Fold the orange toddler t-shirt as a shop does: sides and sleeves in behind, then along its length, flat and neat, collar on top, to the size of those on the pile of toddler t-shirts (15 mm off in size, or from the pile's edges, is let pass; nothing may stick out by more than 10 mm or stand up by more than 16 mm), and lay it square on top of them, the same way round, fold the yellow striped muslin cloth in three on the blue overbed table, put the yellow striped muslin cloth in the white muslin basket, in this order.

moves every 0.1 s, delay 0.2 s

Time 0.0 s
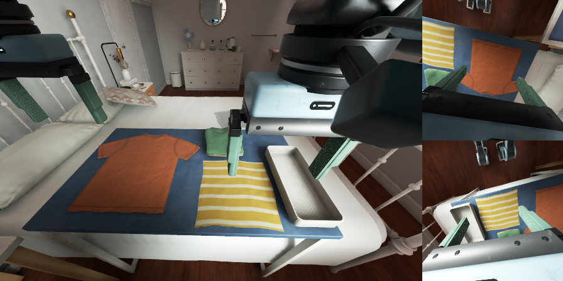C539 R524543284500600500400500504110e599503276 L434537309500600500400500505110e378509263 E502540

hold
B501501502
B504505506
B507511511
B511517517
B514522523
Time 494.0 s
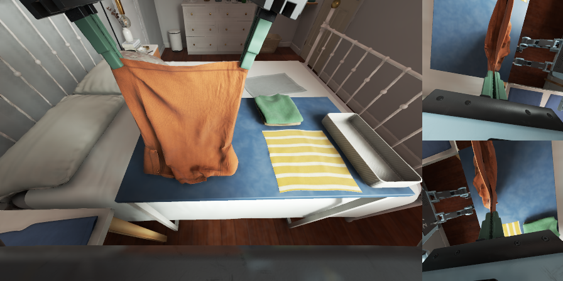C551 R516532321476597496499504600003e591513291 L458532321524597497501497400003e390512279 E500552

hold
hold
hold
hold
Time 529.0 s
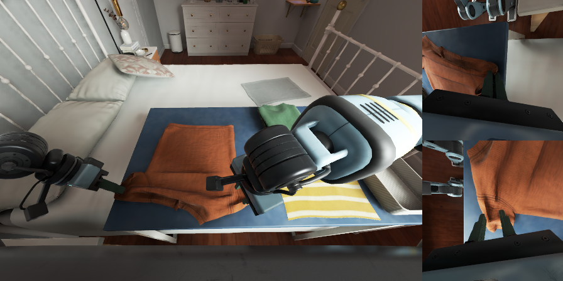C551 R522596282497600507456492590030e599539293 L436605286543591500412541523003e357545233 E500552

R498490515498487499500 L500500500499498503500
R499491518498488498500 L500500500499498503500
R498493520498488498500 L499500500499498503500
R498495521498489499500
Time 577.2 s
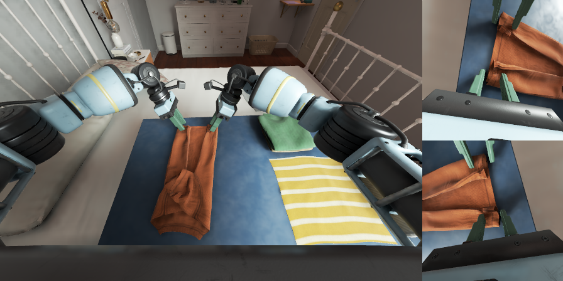C551 R501606352458590487500514599034e573556299 L473606352542590487500486401034e409553294 E500552

R498503500 L501503499
R499503499 L501503500
R499504499 L501503500
R499504499500499500500 L501503500
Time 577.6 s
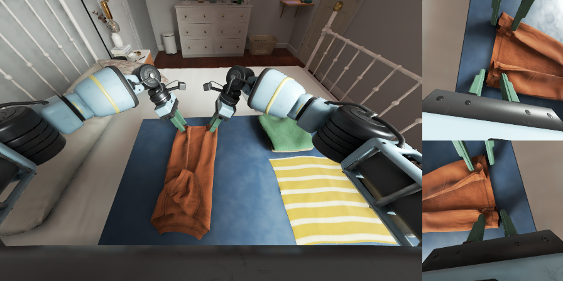C551 R500607352458590487500514599034e572556299 L473607352542590487500486401034e409553294 E500552

L501503499
hold
hold
hold
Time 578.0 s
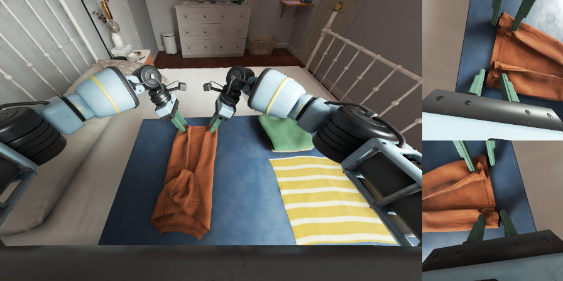C551 R500607352458590488499513599034e572556299 L473608352542590488500487401034e409553294 E500552

R499503499499500500497 L501503499499500500497
R499503498
R499503497499500500497 L501503497499500500497
hold
R499503496499500500497 L501502496499500500497
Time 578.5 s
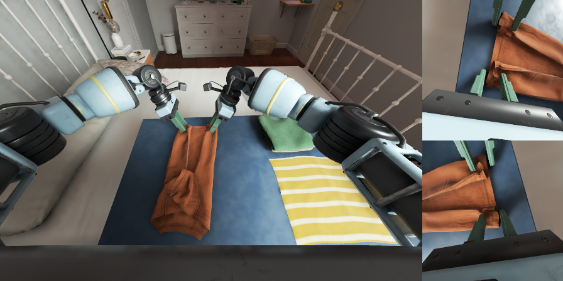C551 R500607352458590488500513599029e573556299 L473608352542590488501487401029e408553294 E500552

R499503495 L501502496
R499503496499499500497 L501502496499500500497
R499503496 L500502496
R499503496499500500497 L500502497499500500497
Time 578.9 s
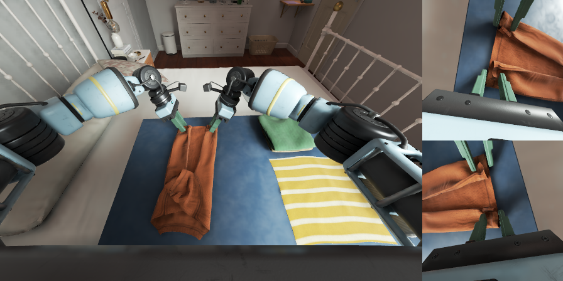C551 R500607351458590488500513599025e573557299 L473608351542590488501487401024e408553293 E500552

R499503496 L500503497
R500503496499500500497 L500503497500500500497
R500503496 L500503496
R499503496499500500497 L500502497499501500497
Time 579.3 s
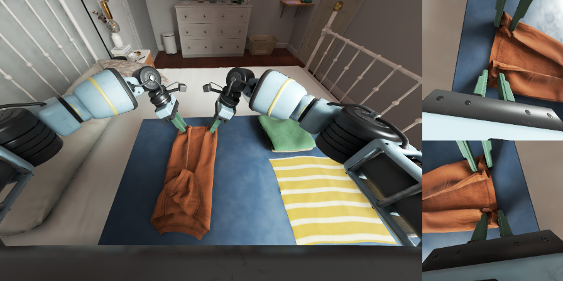C551 R500607350458590488500513599020e574557299 L473608350542590489501487401020e407554293 E500552

R499503496 L500503497
R500503497499500500497 L501503498499500500497
L501503497
R500503498499500499497 L500503498500500500497
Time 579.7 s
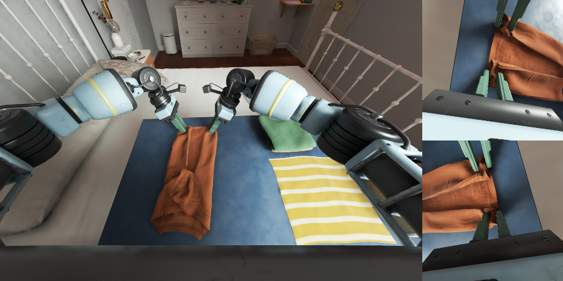C551 R500608349457590488500513599015e575557299 L474608349543590488500486401014e406554293 E500552

hold
R500504500500499500497 L500503500500500501497
hold
R500504500500500500497 L500503501500500500497
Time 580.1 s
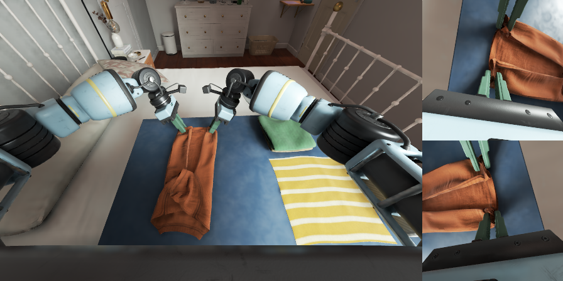C551 R500608349458590487499514599009e575557299 L474608349542590488500486401009e406554293 E500552

hold
R500504501
hold
hold
R501497501501501499497 L499496501501499501497
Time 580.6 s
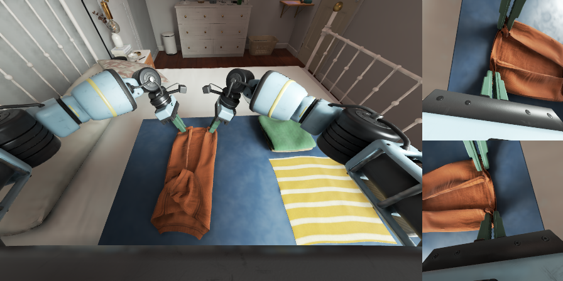C551 R500607349458590487499514599006e575557299 L474608349543590488500486401005e406554293 E500552

R502490500502502499500 L498489500502500501500
R502484498504501500500 L498483499503500500500
R502481497505500500500 L498480497504500500500
R501478495505500500500 L498477494505500500500
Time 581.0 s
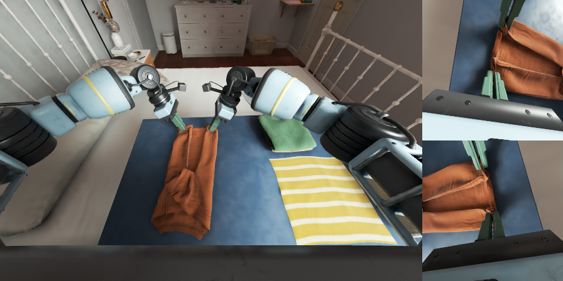C551 R500604348458590490501511599004e578555298 L473604348542590490500489401004e404552292 E500552

R501476492505501500505 L498476492505500500505
R500474488505501500500 L498475489506501500500
R500474485506501500500 L498475485506501500500
R499475480507501500500 L498475481506501500500
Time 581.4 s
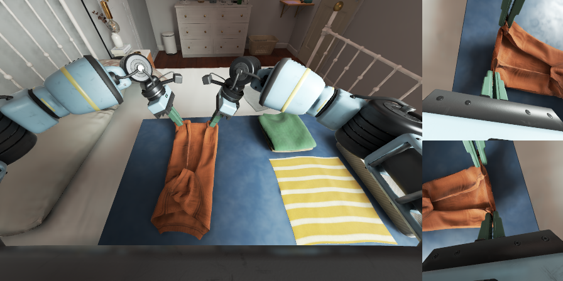C551 R501593344458591498501503600005e584550298 L473593345542591497500497400004e398547289 E500552

R498475477507501500500 L498475478506501500500
R498477474506501499500 L498477474507501500500
R498480471506501499500 L498480472507501500500
R498483469506501500500 L498484471506502500500
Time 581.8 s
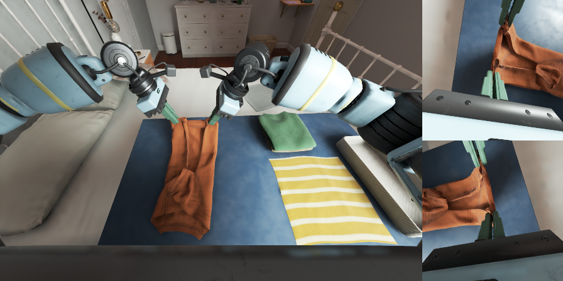C551 R500583335458590508503493600005e591545296 L472583335542591506498507400004e389542284 E500552

R498485469506501500500 L498486471506502500500e482490485
R498489470506501499500 L499489471505502500500
R498492471505501499500 L498492471505502500500
R498495473504502500500 L498495474504501500500
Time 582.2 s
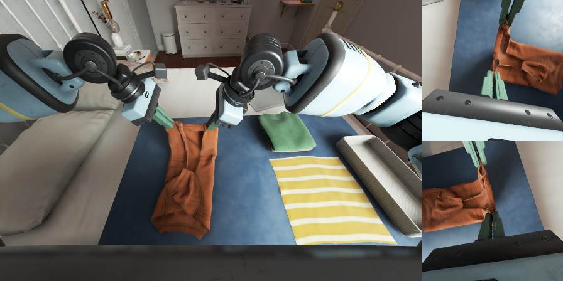C551 R499576321459589517505483598005e596541295 L471576323542590513496516401004e381539278 E500552

R498497476504502500500 L499496477504501500500
R498498480504501499500e501493500 L499498481503501500500
R499499484e500493500 L499500485503501500500
R499500491501500500500 L499500492
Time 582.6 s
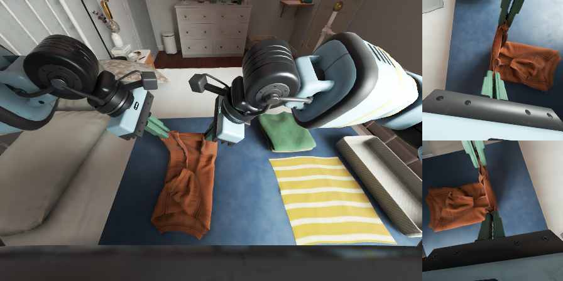C551 R498575310459588524507477597005e597538294 L471574312543588518494522403004e377538273 E500552

L500500497
hold
hold
hold
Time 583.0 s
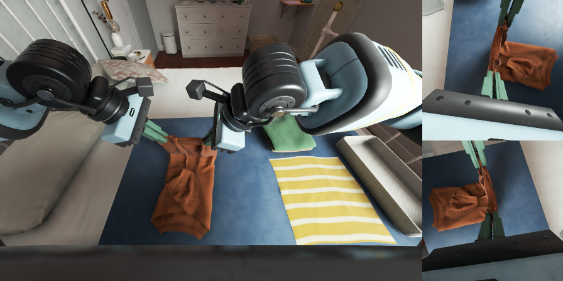C551 R498575308459588525507476597005e597538294 L471574310543588519494524403004e376538272 E500552

hold
L500500501 B499500500
R500500502 L500500503 B498500500
R501500503 L500500503 B497500500
R501500504 L500500504 B496500501
R501500506 L501500506 B494500501
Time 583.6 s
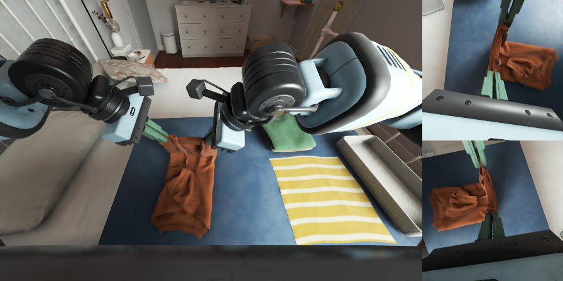C551 R498575309459588525507476597005e597538294 L471574311543588519494524403004e376538272 E500552

R501500507 L501500507 B493500500
R501500507 L501500507 B492500500
R501500509 L501500509 B491500501
R501500510 L501500511 B490501501
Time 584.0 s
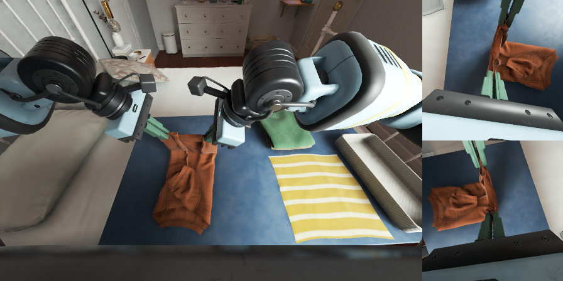C551 R499575312459588525507476597005e597538294 L471574314543588519494524403004e377539273 E500552

R501500511500501500500 L501500511 B489501501
R501500512 L500499512 B488501501
R502500513 L501499513 B487500501
R502499513 L502500514 B487500501
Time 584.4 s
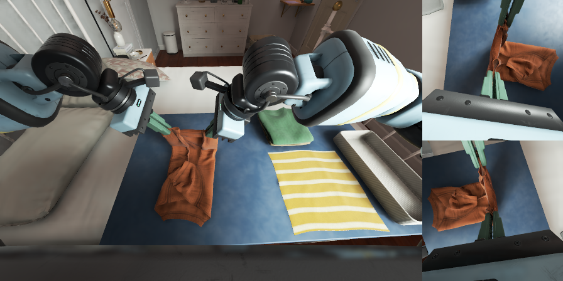C551 R499575316460588525507476597005e597539294 L471574319543588519494524403004e379539275 E500552

R502500514 L502500515500501500500e505497505 B486500501
R502500515 L502500515 B485501501
R502500515 L501499515 B484501501
R502499516 L501499516 B484501501
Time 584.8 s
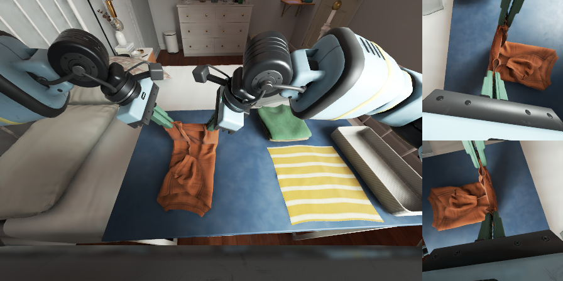C551 R500575323460588525508476597005e596539294 L472574325543588518493524403004e382538278 E500552

R502500517 L502500517 B484501501
R502500517500501500500 L502500517 B484500502
R502500517 L502500517 B483500502
R502499516 L502500517 B483501501
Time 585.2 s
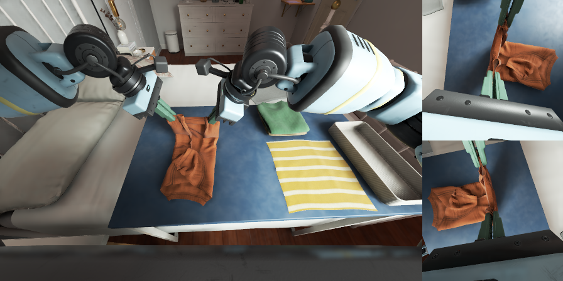C551 R501575330460588525508476597005e596540295 L473574332543588518493524403004e385539281 E500552

R502499516 L502500517 B483501501
R502500517 L502500517 B483501501
R503501517 L503500517501501500500 B483501501
R503500516501501500500 L502499517 B484500501
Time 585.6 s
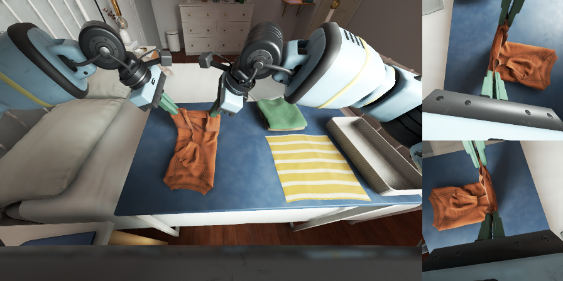C551 R501575337460588525508476597005e594540295 L474574340543588518493524403004e389539284 E500552

R502500516e497496501 L501499516 B484500502
R502500516 L502500516500500500500 B485501502
R502500515 L502500515 B485501501
R501500514 L502500514 B486501501
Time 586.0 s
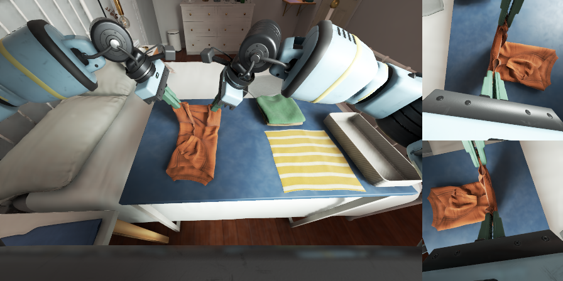C551 R502575345460588526509475597005e592539296 L475574347543588518492524403004e393539287 E500552

R502500513 L502500513 B487500501
R502500512500501500500 L502500513 B487500501
R502500512 L501500512500501500500 B488500501
R502500511 L501500510 B489501501
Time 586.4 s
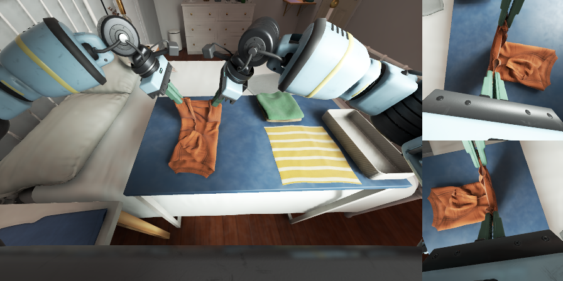C551 R503575350460588526509476597005e590540297 L475574353543588518492524403004e398539289 E500552

R501500510 L501500510 B490501501
R501500509 L502500510 B491500500
R501500507 L501500508 B493500500
R502500506 L501500506 B494500500
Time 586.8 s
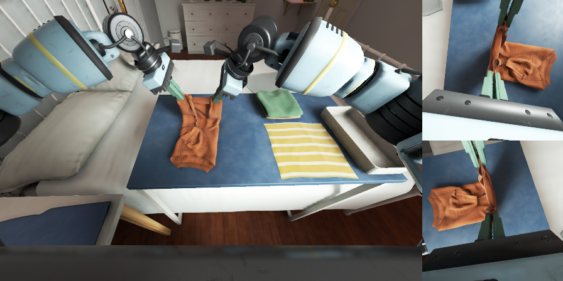C551 R504575355461588526510476596005e588540297 L476574357543588518491524403004e401539291 E500552

R501500506 L500500506 B495500501
R500500504 L500500504 B496500501
R500500502 L500500503 B497500500
hold
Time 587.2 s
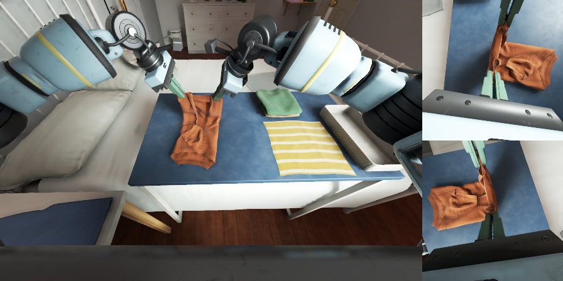C551 R504575357460588526510475596005e587540298 L476574360543588518491524403004e403539292 E500552

R501500501
hold
L500500500
hold
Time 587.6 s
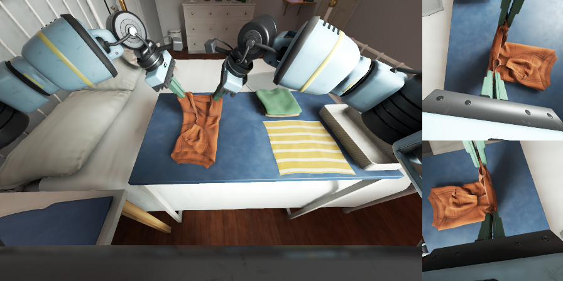C551 R504575357460588526510475596005e587540298 L476574360543588518491524403004e403539292 E500552

hold
R500500500
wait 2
R500497500 L499497500
R499494500499500500500 L499494500499500500500
R499491499498500500500 L499491499498500500500
R499490499498500500500 L499490498498501500500
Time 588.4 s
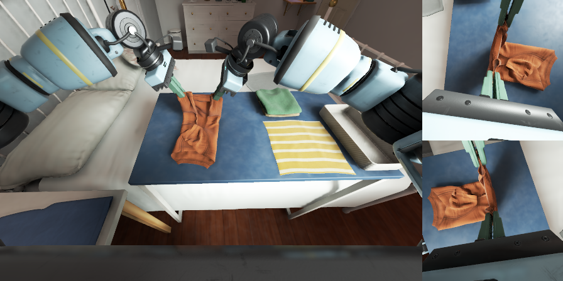C551 R504573357460588526510476597005e586539298 L476573360543588518491524403004e403539292 E500552

R499488498498500501500 L499489498
R498488497 L499488498499500500500
R499488496499500500500 L499488496499500500500
R499489495 L499489495
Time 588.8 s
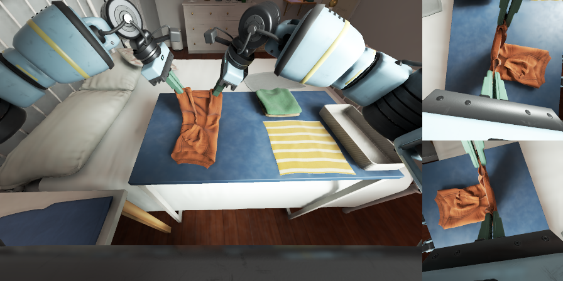C551 R503569357460588524510479597005e585537298 L476568359543589515491521403004e404536292 E500552

R500490495 L499491495
R500493496 L500493496
R500496498 L500496497
hold
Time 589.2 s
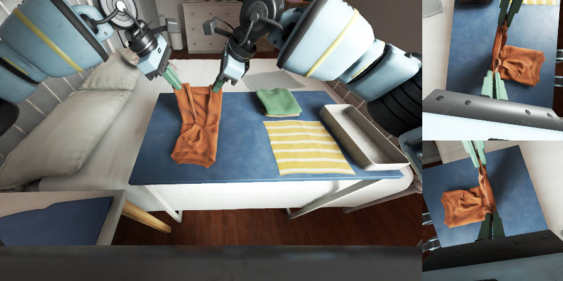C551 R503564355460589523510479597005e586535298 L476564357544589515490521403004e403535292 E500552

hold
hold
hold
R500501496502500500500 L499501497501501499500
R500503492503500500500 L499503493503501499500
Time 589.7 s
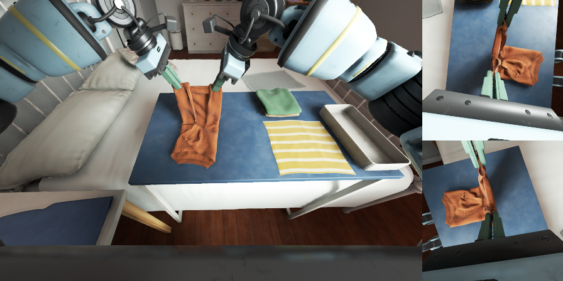C551 R503564354460589523510479597005e585535298 L475564357544589515490521403004e403534292 E500552

R500504490504501499500 L498505491504500500500
R499505489504501499500 L499505489504500500500
R499506487505501499500 L498506488505501499500
R499508485505501499500 L498508486506501499500
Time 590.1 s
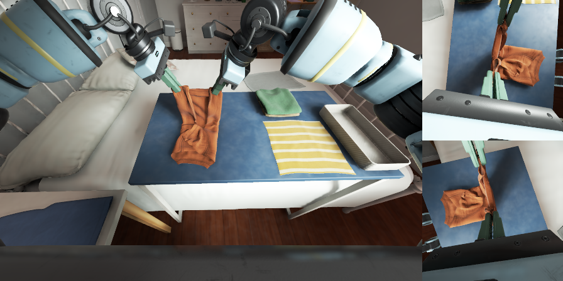C551 R503566350460587528510474596005e589535297 L475566353544588519490526404004e398536289 E500552

R498508484506500499500 L498509485506501499500
R499509483506500499500 L498510483506501499500
R499511482506501499500 L498511482506501499500
R498513481506501499500 L498512482506501500500
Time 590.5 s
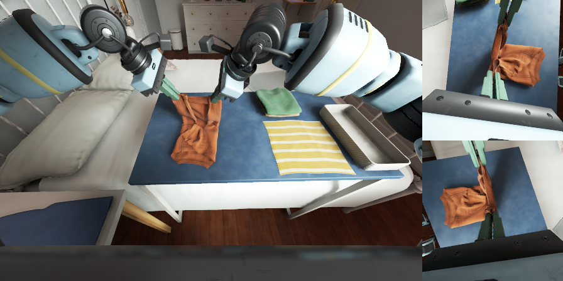C551 R502569343462585536510465593004e594537295 L474569347546585526489535407004e390539285 E500552

R498514480506501499500 L498515482506500500500
R498515480506501499500 L498516482506500499500
R499516481506501499500 L498517482505501499500
R499518483505501499500 L498518483505501500500
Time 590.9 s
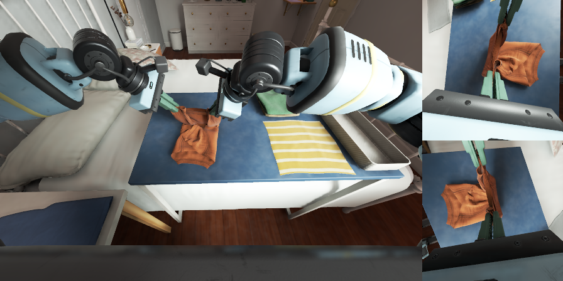C551 R501575335463582544511457589004e596539294 L474575338547581534489544411004e383543279 E500552

R499520484505501499500e501507499 L498520485505501500500e487507488
R498520484505501499500 L498521485505501499500e489507488
R498520484505501499500 L498521486505500499500
R498521485505501499500 L498521486505500500500
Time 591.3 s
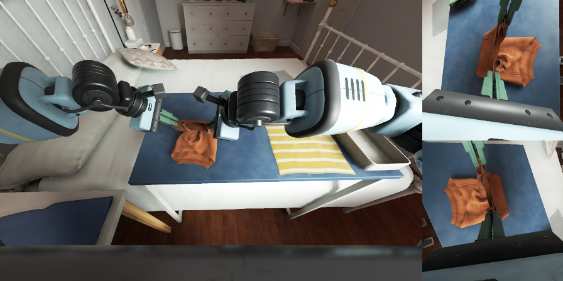C551 R501584327465578551512450586004e597543294 L473584331549578539487550414004e378547274 E500552

R499520487504500500500 L499519487504501500500
R499519487503500500500 L499518488503501499500
R500518488503501499500 L499517489503500499500
R499516490503501499500 L499517490503500500500
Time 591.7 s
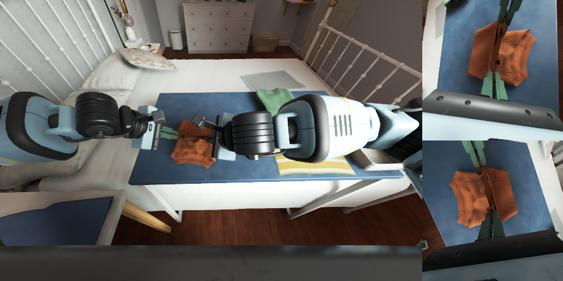C551 R500592321465575556512445582004e596549294 L472592325550575543487556418004e375552269 E500552

R499516492503501499500 L498516492503500500500
R499515494 L499515495
R500514495 L499513496
R500511496 L500511497
